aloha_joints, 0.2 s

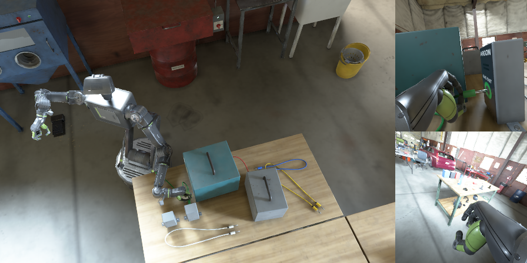R joints 52 78 -11 137 71 -90 72, 403 -301 338, 34 24 -91, 91 -34 25, 16, tips 17 25 106, 17 68 107, 6 44 74, -10 40 66, -22 39 59. L joints 22 39 -5 66 -42 -98 123, 394 698 49, 6 77 -64, 63 -53 -57, 0, tips 15 -35 108, 19 -53 109, 7 -45 62, -11 -44 55, -22 -42 50. Torso joints 446. Base. Camera 942 1078 2040, -46 -22 -86, -35 94 -6
[0.375, 0.684, -0.081, 1.159, -0.741, -1.709, 2.144, 0.00, 0.015, -0.035, 0.108, 0.019, -0.053, 0.109, 0.007, -0.045, 0.062, -0.011, -0.044, 0.055, -0.022, -0.042, 0.050, 0.902, 1.365, -0.189, 2.385, 1.241, -1.563, 1.256, 0.16, 0.017, 0.025, 0.106, 0.017, 0.068, 0.107, 0.006, 0.044, 0.074, -0.010, 0.040, 0.066, -0.022, 0.039, 0.059, 0.446, 0.000, 0.000, 0.000]

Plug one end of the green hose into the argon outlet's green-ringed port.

[0.377, 0.689, -0.077, 1.139, -0.738, -1.691, 2.153, 0.00, 0.019, -0.048, 0.102, 0.021, -0.041, 0.102, 0.007, -0.045, 0.062, -0.011, -0.044, 0.055, -0.022, -0.043, 0.050, 0.903, 1.365, -0.188, 2.386, 1.241, -1.563, 1.257, 0.16, 0.017, 0.025, 0.107, 0.018, 0.069, 0.108, 0.006, 0.044, 0.075, -0.010, 0.040, 0.066, -0.021, 0.039, 0.059, 0.446, 0.000, 0.000, 0.000]
